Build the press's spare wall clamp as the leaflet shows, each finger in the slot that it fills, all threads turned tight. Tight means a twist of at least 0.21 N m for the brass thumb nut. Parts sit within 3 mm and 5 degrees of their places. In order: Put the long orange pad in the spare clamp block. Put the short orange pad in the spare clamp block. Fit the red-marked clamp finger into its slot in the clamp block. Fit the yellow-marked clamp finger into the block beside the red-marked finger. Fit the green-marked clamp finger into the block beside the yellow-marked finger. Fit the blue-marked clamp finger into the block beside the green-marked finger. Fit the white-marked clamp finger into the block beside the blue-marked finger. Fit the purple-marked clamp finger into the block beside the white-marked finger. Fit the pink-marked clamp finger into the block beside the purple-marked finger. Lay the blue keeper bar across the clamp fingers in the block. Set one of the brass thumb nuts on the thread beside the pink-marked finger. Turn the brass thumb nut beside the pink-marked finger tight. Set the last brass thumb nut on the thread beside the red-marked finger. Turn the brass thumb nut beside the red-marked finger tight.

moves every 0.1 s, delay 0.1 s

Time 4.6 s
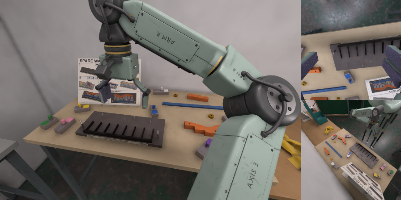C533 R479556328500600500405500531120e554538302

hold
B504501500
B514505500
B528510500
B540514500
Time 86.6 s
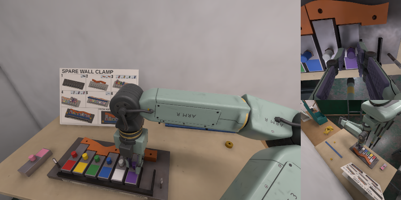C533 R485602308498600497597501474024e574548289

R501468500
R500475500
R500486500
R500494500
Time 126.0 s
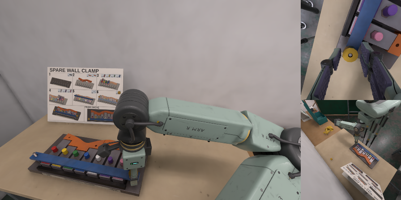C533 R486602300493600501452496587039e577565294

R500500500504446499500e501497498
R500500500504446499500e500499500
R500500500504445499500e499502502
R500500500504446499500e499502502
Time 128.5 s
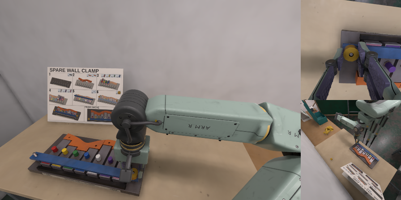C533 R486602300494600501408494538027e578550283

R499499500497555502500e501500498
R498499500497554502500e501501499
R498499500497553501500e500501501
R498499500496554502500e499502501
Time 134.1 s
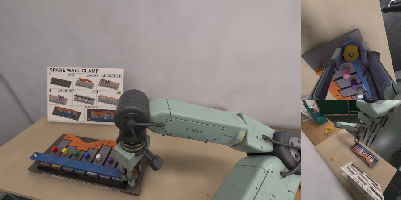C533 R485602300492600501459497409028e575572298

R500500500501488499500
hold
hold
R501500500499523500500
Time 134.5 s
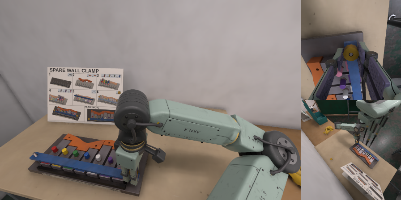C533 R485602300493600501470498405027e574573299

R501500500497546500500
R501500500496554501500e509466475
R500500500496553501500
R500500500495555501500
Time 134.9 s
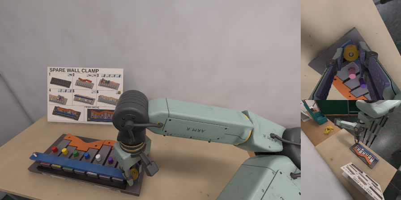C533 R486602300494600502414496449027e577560291

R500500500495556502500e503465472
R500500499496555502500e503478480
R499500499496554502500e502494492
R499500499496554503500e501505500
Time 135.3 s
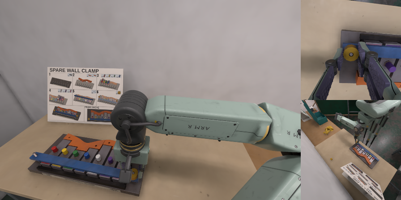C533 R486602300495600501404494529027e578549283

R499500500496554503500e502503498
R498500500497554502500e502500498
R498500500497555502500e501501499
R498500500497554502500e501505502
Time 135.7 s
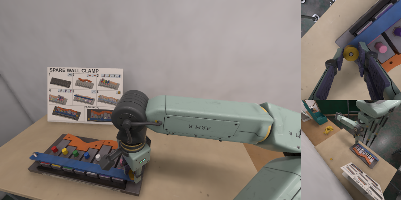C533 R486602300494600501465497593027e578549283

R497500500496555502500e501504502
R497500501496554502500e500499499
R497500501496554502500e500500500
R497500502497553502500e500502501
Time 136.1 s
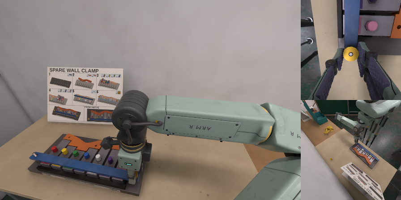C533 R486602300494600501543502590027e578549282

R497500502497554502500e500503502
R498500502497555502500e501502501
R498500502496554502500e501505503
R498500503496554503500e501503500
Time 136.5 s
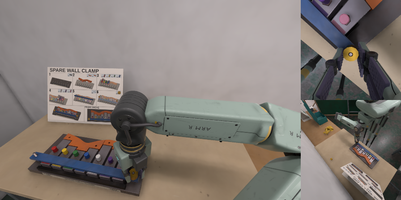C533 R486602300495600501592505539027e578549283

R498500503497553503500e502505500
R499500503497555502500e502504500
R499500503497555502500e502504500
R499500503497555502500e502502499
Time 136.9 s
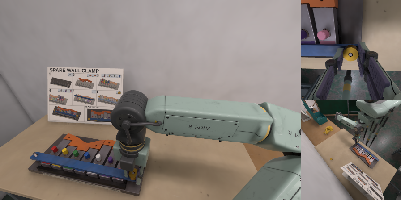C533 R486602300494600500592506461027e578549283

R500500503497554502500e501499496
R500500502497553501500e501497495
R500500502498547501512
R500500502500510500500e501502501
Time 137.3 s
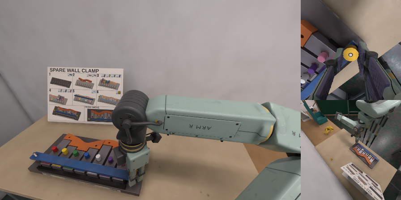C533 R486602300493600501536503407031e578546280

R500500501503469500500
R500501501504449500500
R500501500504445499500e498537528
R500500500504445499500
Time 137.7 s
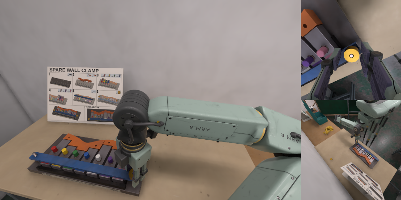C533 R486602300493600501585507447040e578559289

R500500501504447499500e497520515
R500501500504446499500e498505505
R499500499504445499500e499502503
R499500500504446499500e500502502
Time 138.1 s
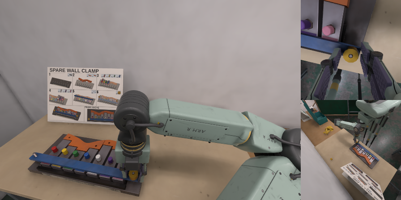C533 R486602300493600501597507525040e577565294

R500500501504446499500e500500500
R500500500504447499500e501500500
R500501500503445499500e502496497
R500500500503445499500e502497498
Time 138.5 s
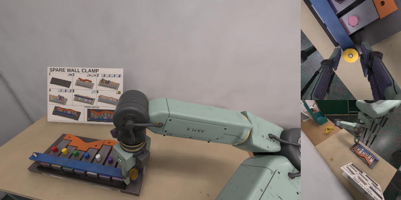C533 R486602300493600501549503587039e577564293

R500500500504446500500e500502500
R500500500504445500500e500502500
R500500500504447499500e501500500
R500500500504447499500e499502502
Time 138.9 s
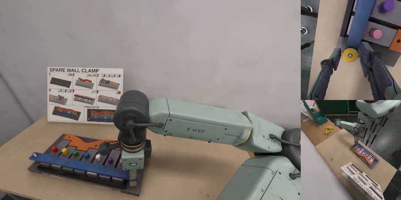C533 R486602300493600501460496592040e577565293

R500500500504447499500e499502502
R501501501504446499500e500501500
R500501500504445499500e501499499
R500501500504446499500e501496497
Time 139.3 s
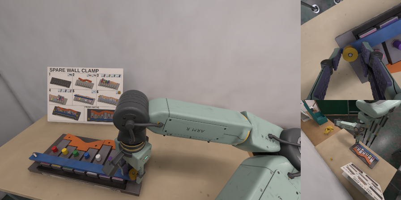C533 R485602300493600501406493533040e577565294

R500500500504447499500e501499499
R500500500503447500500e500502500
R500500500503445499500e500499500
R500501501504446499500e501500500
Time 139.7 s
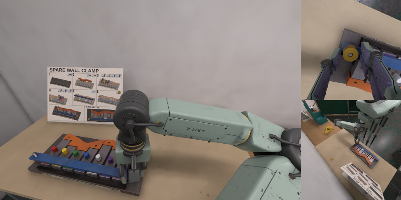C533 R486602300493600501411494455040e577564293

R500501500504445500460e499508504
R500500500504446500500
R499500501504450500500
R499501500502469499500
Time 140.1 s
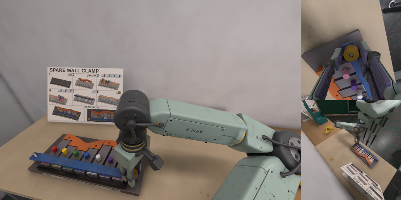C533 R485602300493600501466498406028e575573298

R500501500501489499500
hold
hold
R500501500500500500500
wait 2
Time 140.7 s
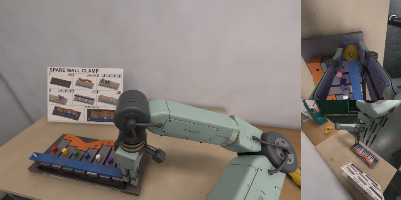C533 R485602300493600501470499405027e574574300

R501501500499523500500e507483488
R501501500497546501500
R500501500496555501500
R500501500495555501500e507464474
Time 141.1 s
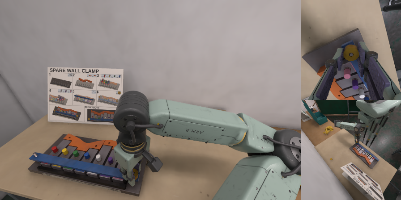C533 R486602300493600502426496433027e577565294

R500500500495555501500
R500500499496552502500
R500500499497540502500
R499500499498526502500
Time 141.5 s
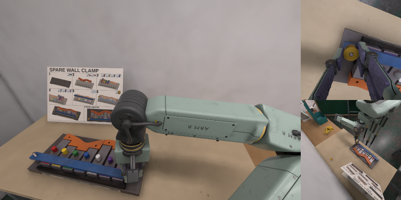C533 R486602300494600502400494499027e578550284

R499500499498520502500e502497495
R499500499498518502500e502505501
R499500499499518502500
R498500499499520502500e502506501
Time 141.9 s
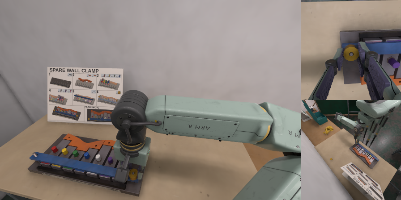C533 R486602300494600502405494531027e578548282

R498500499498533502500e502505501
R498500500496546503500e502505501
R498501500496554503500e502503499
R498501500497555502500e501503501
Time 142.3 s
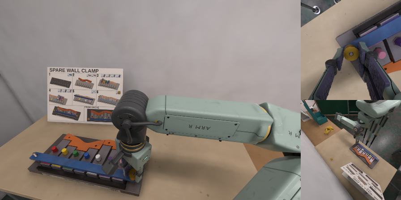C533 R486602300494600501438496579027e578550283

R497501500497554502500e500502500
R497501500497555502500e501504502
R497501501497554502500e501502500
R497501501496554502500e500499498
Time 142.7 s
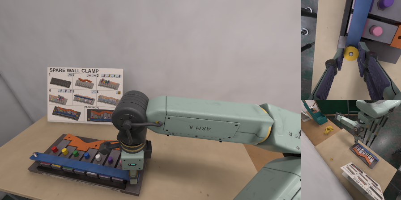C533 R486602300494600501524501597027e578550283

R497500502497554502500e500500499
R497500502497555502500e500504503
R498501502497555503500e501506502
R498501502496554503500e501500498
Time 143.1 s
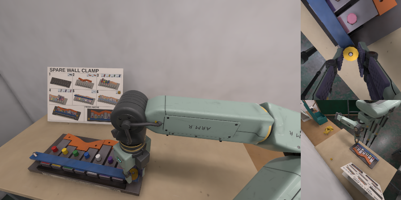C533 R486602300494600501582504558027e578549283

R498501503496555503500e501502499
R498501503497552502500e502505501
R499501503498539502500e502502498
R499501503499526502500e502503499
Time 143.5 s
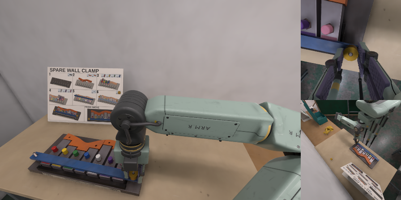C533 R486602300494600501599506490027e578549282

R499501503499520502500e502507503
R499501503499518502500
R499501503499518501500e502496495
R499501503499518501500e502502499
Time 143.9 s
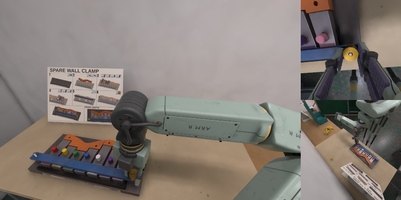C533 R486602300494600501592506462027e578548282

R500501502499519501500e502508503
R500501502500518501500
R500501502500518501500e502504500
R500501502499518501500e502508504
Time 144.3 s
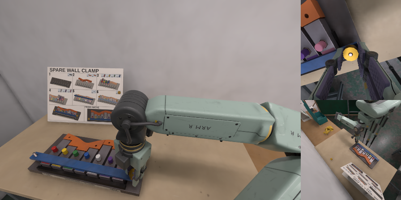C533 R486602300494600501579505438027e578549283

R500501502499518501500
R500501502499521501500e501494493
R500501502499534501500e501497495
R500501502498540501512e500493493
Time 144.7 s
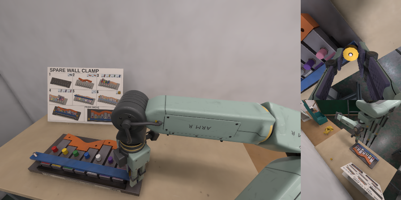C533 R486602300493600501552504414027e578548282

R500501502500510501500
R500501501502472500500e502522516
R500502500503453499500
R500501501504450499500
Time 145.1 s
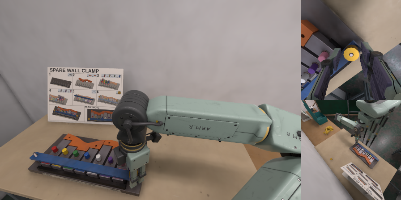C533 R485602300493600500569505428040e578555286

R500501501504450500500e497535523
R500501501504450500500e498526516
R501501501504449499500e498512508
R500501500504450499500e499502502
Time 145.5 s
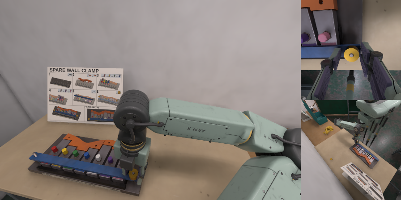C533 R486602300493600501600507504040e577564293

R499500500504450499500e501497499
R499501501504450500500e499503502
R500501501503450500500e499506503
R500500500503450499500e500499500
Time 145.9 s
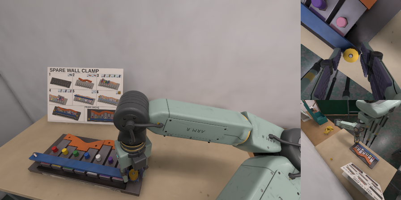C533 R486602300493600501570505571039e577565294

R499501501504450500500e500496497
R500501500504450500500e500501499
R500500500504450500500e500501500
R500500500504450499460e500497499
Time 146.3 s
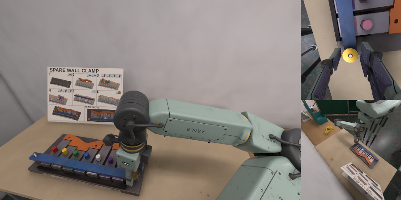C533 R486603300493600501502499600039e577565293

R500500500504450499500e499502502
R500500500503453499500e499502502
R500500501502471500500
R501502501501490500500
